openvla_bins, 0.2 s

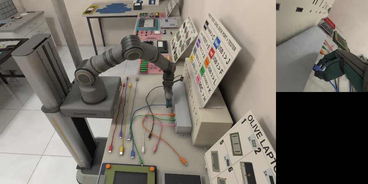R 186 75 993, 11 76 64, -23 65 -73, 11, tips 13 28 105, 20 51 105, 6 52 104. Base. Camera 776, -5 -74 -67

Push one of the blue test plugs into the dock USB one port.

130 127 128 128 128 127 0 128 128 128 128 128 128 128 128 128 128 128 128
